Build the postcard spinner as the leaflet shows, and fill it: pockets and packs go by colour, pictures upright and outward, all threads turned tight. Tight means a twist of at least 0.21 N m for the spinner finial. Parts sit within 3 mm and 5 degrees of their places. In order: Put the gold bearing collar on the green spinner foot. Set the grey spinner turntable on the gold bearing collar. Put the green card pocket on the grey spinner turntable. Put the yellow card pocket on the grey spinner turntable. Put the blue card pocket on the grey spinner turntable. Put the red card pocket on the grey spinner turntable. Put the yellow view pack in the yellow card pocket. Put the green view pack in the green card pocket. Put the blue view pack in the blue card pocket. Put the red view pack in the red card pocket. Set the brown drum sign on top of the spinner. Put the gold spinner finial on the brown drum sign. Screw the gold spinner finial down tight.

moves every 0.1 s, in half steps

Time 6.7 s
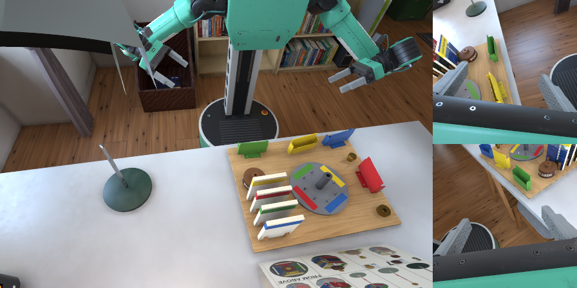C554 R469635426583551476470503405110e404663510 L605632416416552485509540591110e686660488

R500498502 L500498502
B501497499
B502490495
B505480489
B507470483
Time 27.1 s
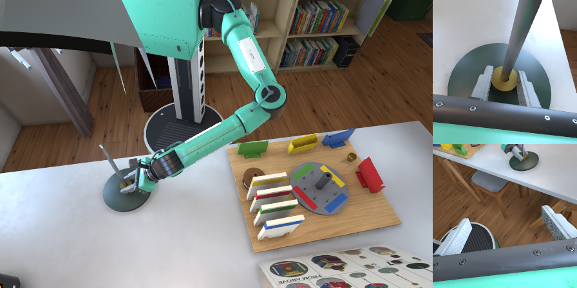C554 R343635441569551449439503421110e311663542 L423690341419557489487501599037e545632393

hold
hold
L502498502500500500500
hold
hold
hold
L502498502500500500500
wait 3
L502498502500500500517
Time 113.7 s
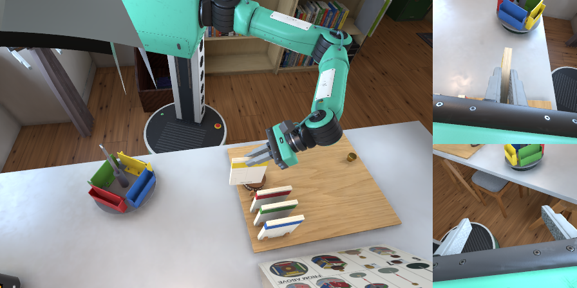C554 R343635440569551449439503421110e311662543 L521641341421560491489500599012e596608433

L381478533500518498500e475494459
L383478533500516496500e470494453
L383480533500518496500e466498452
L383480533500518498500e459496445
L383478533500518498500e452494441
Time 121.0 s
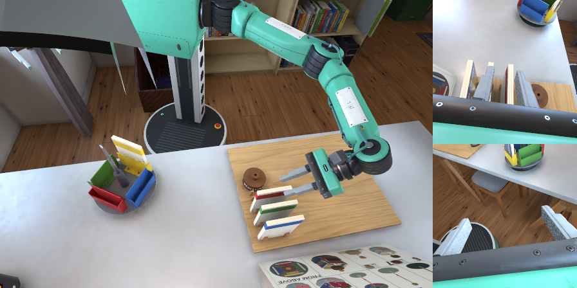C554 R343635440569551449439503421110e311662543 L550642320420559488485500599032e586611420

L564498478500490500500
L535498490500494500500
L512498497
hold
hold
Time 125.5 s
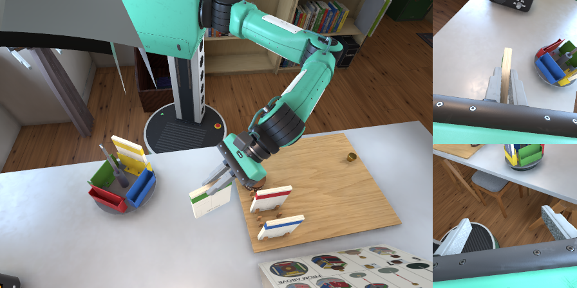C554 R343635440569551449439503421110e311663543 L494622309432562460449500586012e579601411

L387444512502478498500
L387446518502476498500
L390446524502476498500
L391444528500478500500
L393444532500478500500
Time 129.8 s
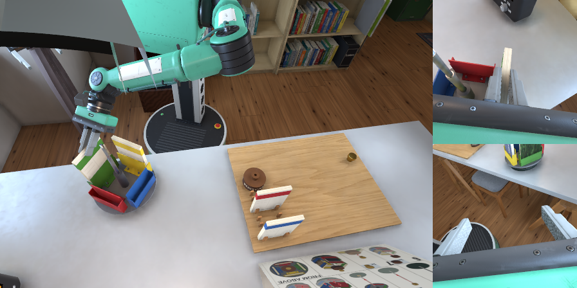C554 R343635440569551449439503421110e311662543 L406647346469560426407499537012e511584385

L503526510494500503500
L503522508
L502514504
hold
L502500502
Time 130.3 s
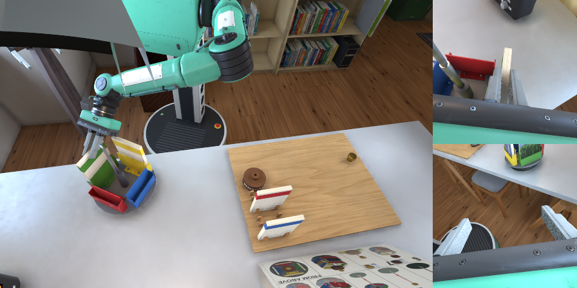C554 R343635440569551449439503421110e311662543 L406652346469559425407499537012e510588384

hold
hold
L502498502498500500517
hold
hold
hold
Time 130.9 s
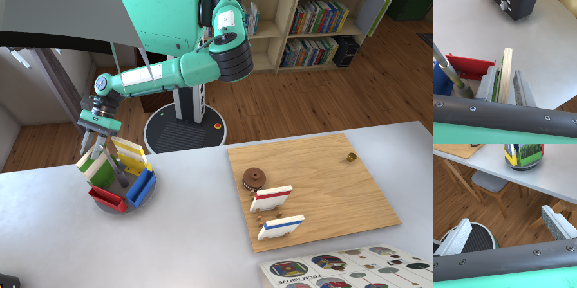C554 R343635440569551449439503421110e311662543 L406652346469558425407499538029e510588384

L505492507
L508478517
L516458528
L525438539500498500500e521458509
L544422533502490500503e530444514
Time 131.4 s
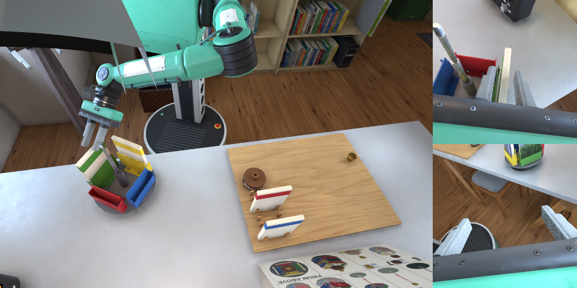C554 R343635440569551449439503421110e311662543 L409644352469558425407499537029e513583385

L565414508504476500500e536442518
L588420479504464500500e543452519
L604430461504456500500e545462519
L617452451506450499500e544476515
L622480446506446499500e541492509
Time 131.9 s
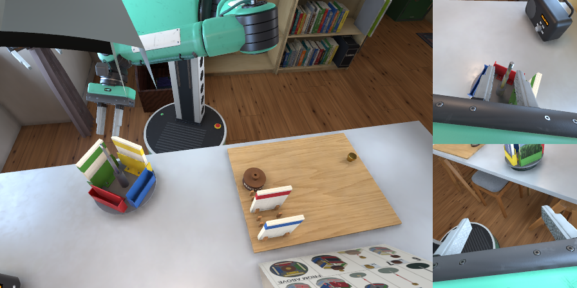C554 R343635440569551449439503421110e311662543 L431626347494561421400498506032e525571390

L624504446506444501500e537504505
L625512448504444503500
L625514450504444503500
L625516452504444503500
L623516452505444505500e532520502
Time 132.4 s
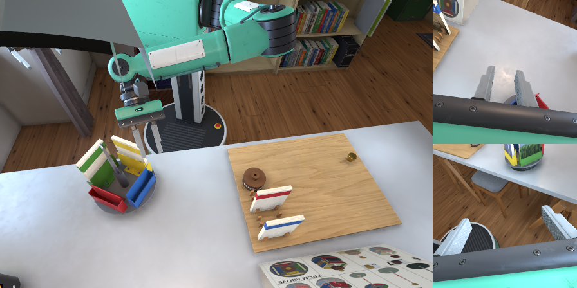C554 R343635440569551449439503421110e311662543 L464629333531566431410496456032e536575391

L621516453503444506500e531516504
L621516453503444506500e525518503
L619516455504446503500
L620514457504446503500
L620516457505444505500
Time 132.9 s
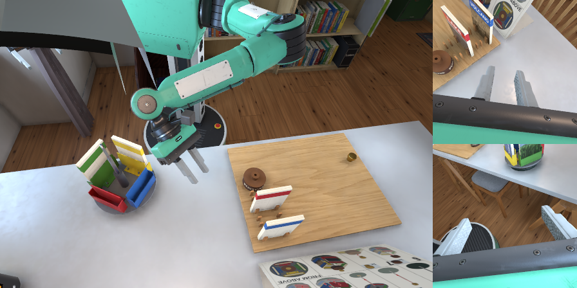C554 R343635440569551449439503421110e311662543 L496633321557570457443495418032e544580392

L616516457503446506500
L616516457502446504500
L616514457504446503500
L613514456505446505500
L606514459503448506500
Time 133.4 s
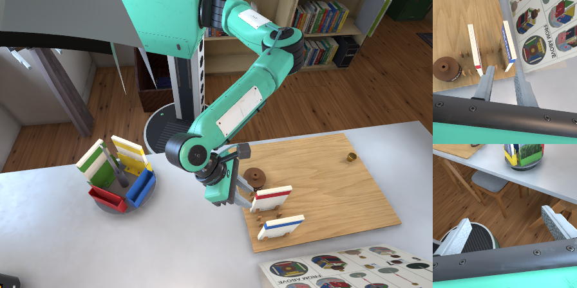C554 R343635440569551449439503421110e311662543 L526638309566575492491498400032e543587390

L594512464502454504500
L573508473502464502500
L548504482500476502500
L523500491500488500500
L510498497
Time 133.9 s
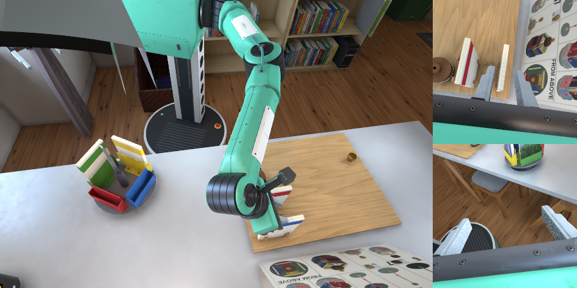C554 R343635440569551449439503421110e311662543 L544640302563577513520500402032e532594386

hold
hold
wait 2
L498500502
hold
hold
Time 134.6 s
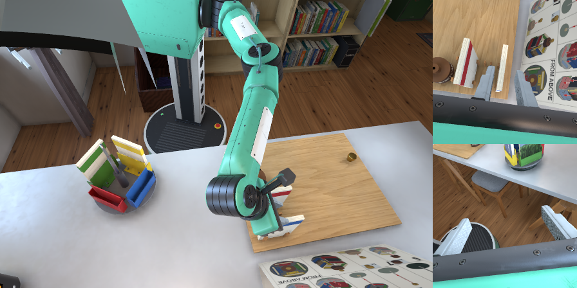C554 R343635440569551449439503421110e311662543 L543641302563576513520500402032e531594385

hold
L506512503
L513528504
L521550505
L527562507
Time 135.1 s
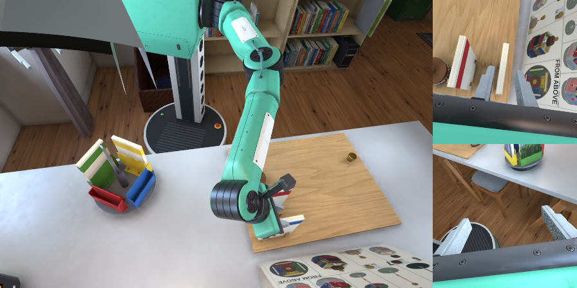C554 R343635440569551449439503421110e311662543 L546648302563576513520500402032e533597386

L529562506
L525556507498502500500
L521544507
L517532508
L511518505
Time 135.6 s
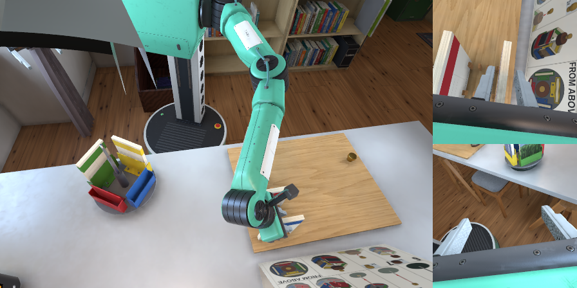C554 R343635440569551449439503421110e311662543 L552661304563576512519499402032e538603387

L504510503
hold
hold
L502498502500500500468
hold
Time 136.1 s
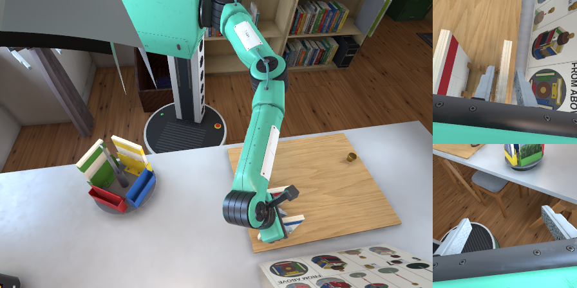C554 R343635440569551449439503421110e311662543 L552662304563576512519500402021e538604387

hold
hold
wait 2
L500482502
L500464502
L500436502
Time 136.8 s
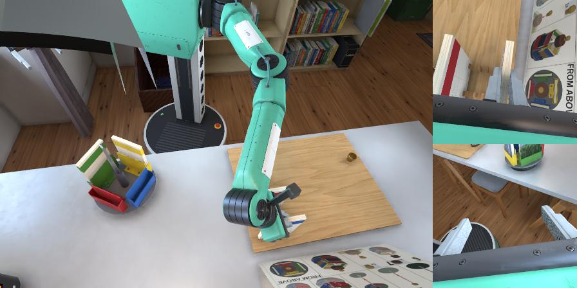C554 R343635440569551449439503421110e311662543 L552657304563576512519500402012e538602387

L497420504500502500500e500456504
L471432510500518502500
L443456515500534502500
L424476520500546502500
L416482521502550504500
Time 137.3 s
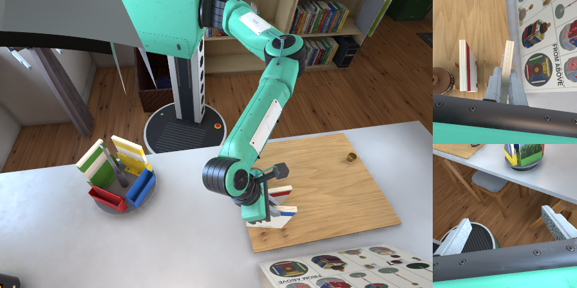C554 R343635440569551449439503421110e311662543 L539644306564577495493500400011e546591391

L412484521502554504500
L408484522502554504500
L408482524502554504500
L408482524500554504500
L410484523500552504500e505482505
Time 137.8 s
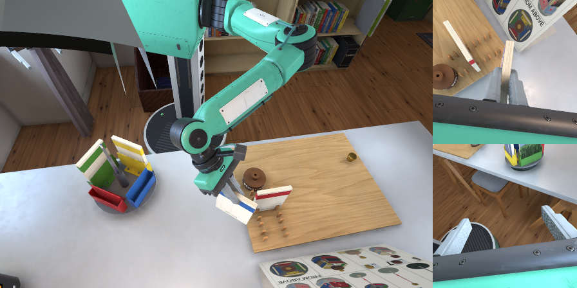C554 R343635440569551449439503421110e311662543 L515640312552579467446500416011e552586394

L406484522502552502500e499482504
L404482522502554502500e494484501
L406484524502554502500e496490500
L406482526502554504500e496490500
L407484528504554503500e490492497
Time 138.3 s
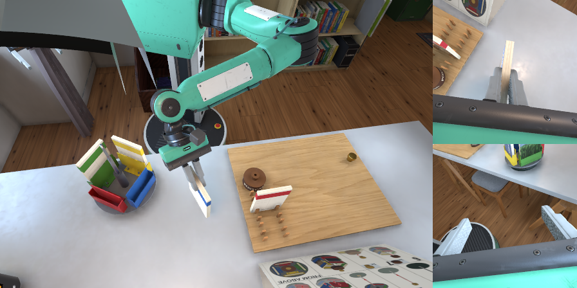C554 R343635440569551449439503421110e311662543 L489636317529580448413500452011e552582395

L405484528504554501500e487494496
L405484526502554502500e483494494
L405484528502554502500
L405484530502554502500
L405482530502554502500
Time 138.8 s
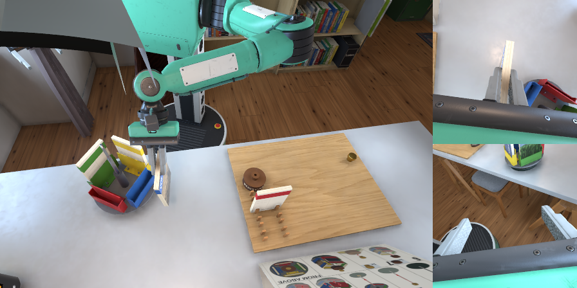C554 R343635440569551449439503421110e311662543 L463632324501582442400501499011e548580394

L409482530502552500500
L415484529504548500500e470496490
L429488525502540502500e475496491
L450488518502530502500
L471492512500518502500
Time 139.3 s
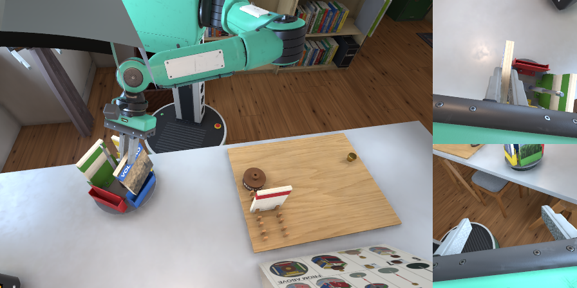C554 R343635440569551449439503421110e311662543 L444629330481583447406501535011e542580392

L489496505500508502500
hold
hold
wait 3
L506496501
hold
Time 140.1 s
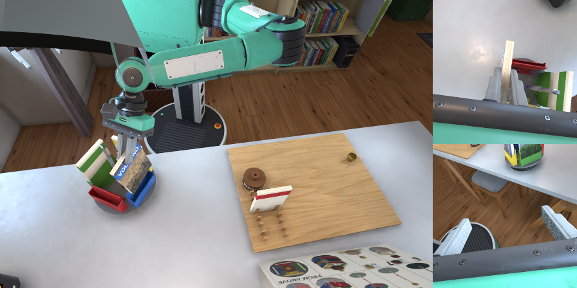C554 R343635440569551449439503421110e311662543 L444629330479583448407500537011e542580391

hold
L502498502
hold
L500500502
L497504508498502500500
L492510515496502502500
L493520511496502502500
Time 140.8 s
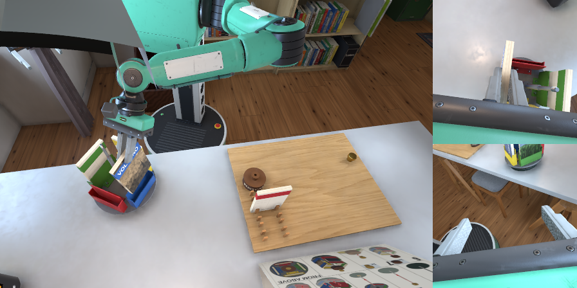C554 R343635440569551449439503421110e311662543 L442631332478582447407500538011e542581391

L497530504
L498534498
L498532498
L496526497
L492522499
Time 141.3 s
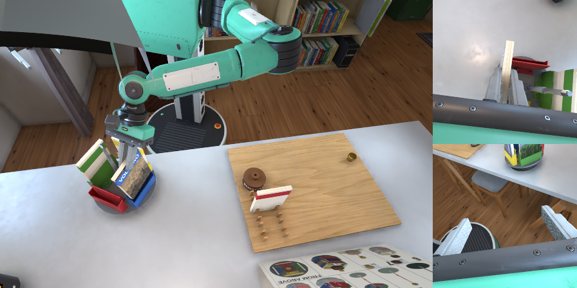C554 R343635440569551449439503421110e311662543 L441640331478582447408500538011e541585390

L495520505496500502500
L501522510492500503500
L508530513489500505500e514514502
L510536517489500505500
L510534515490500503500
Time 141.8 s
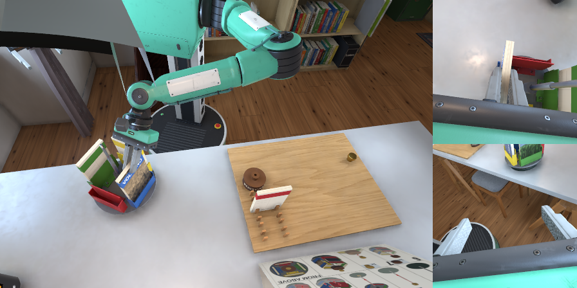C554 R343635441569551449439503421110e311662543 L441648333475576440407500538011e543589390

L507528509494500503500
L504518503
L504508501
L502500502
hold
hold
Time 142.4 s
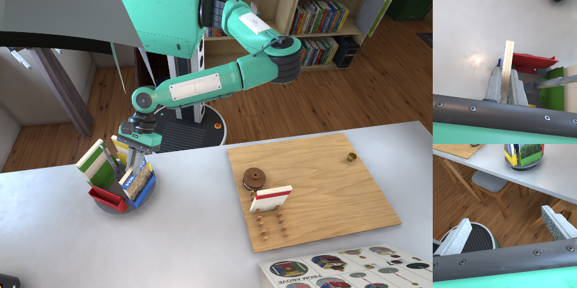C554 R343635440569551449439503421110e311662543 L441652334474575439408499538011e544592390

hold
L500496496498510500500
L497496490498520500500
L492496483500530500500
L487498479500540500500e506496503
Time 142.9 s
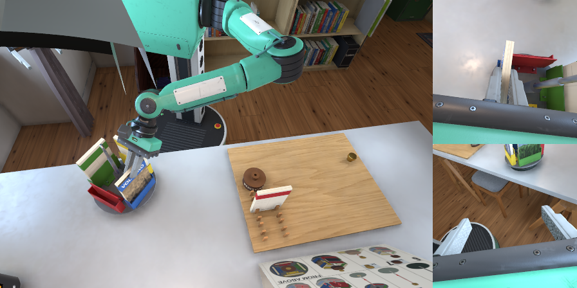C554 R343635441569551449439503421110e311662543 L440651331465575444415500553011e546592390

L481500476500552500500e504500501
L475498475500560502500
L471496475500562502500
L467496478498562502500
L464496484498564500500
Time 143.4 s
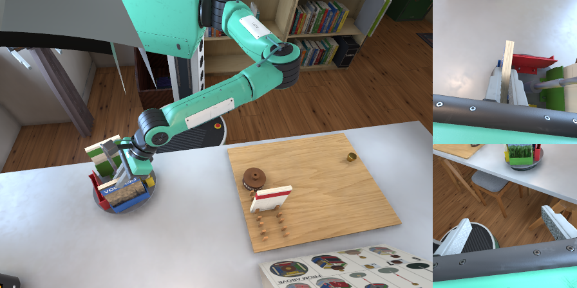C554 R343635440569551449439503421110e312662543 L432651324441575470454499589011e544596389

L462498489498564500500
L461498495500564502500
L460496499500564502500
L464496502498556502500
L468496504498548502500
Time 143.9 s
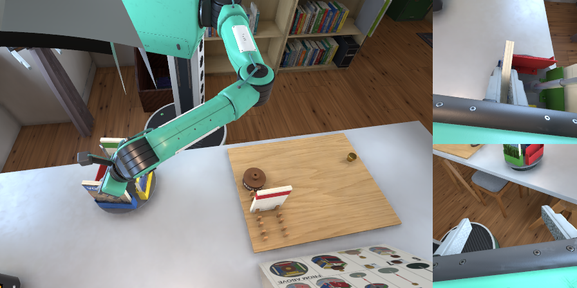C554 R343635440569551449439503421110e312662543 L422651323434575505507499600011e528608384

L480498504498534500500
L487496506498522500500
L497496504498512502500
hold
hold
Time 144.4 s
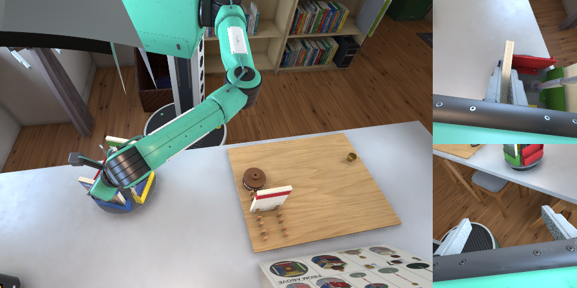C554 R343635440569551449439503421110e312662543 L419651323435575515522500598011e519610383

hold
L506502499500494500500
L508506499500488500517
L508506501
hold
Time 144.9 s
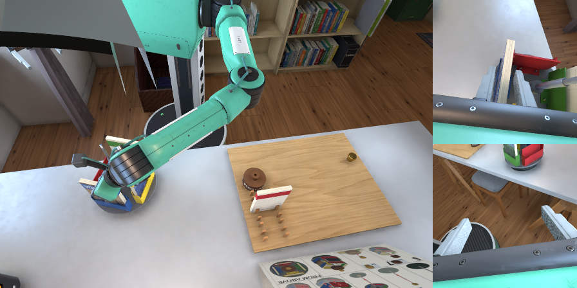C554 R343635441569551449439503421110e312662543 L420652323435575511516500599028e522611383

hold
L502494502
L506480501500506500500
L510460501500510500500
L524440497500508500500
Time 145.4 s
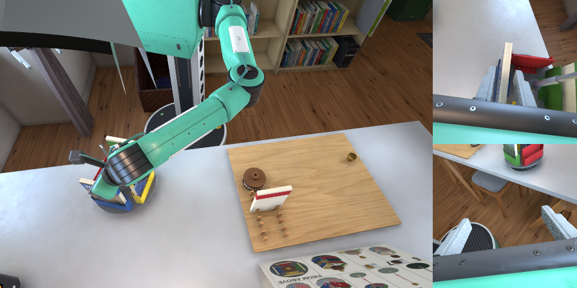C554 R343635440569551449439503421110e312662543 L421647323435575514521499598028e521609383

L544428495500502500504
L574438495500498502500
L599462500500494504500
L615486504501490506500
L622500505499488506500e607508531
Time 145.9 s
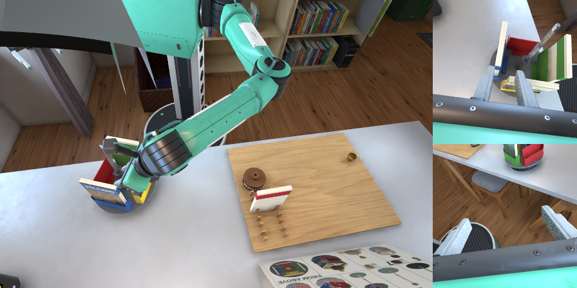C554 R343635440569551449439503421110e312662543 L444637322432573511516500599032e538605387

L624504507499490506500e601506536
L624504507501490506500
L622504507501488506500
L622506507501488506500
L624506507501490506500
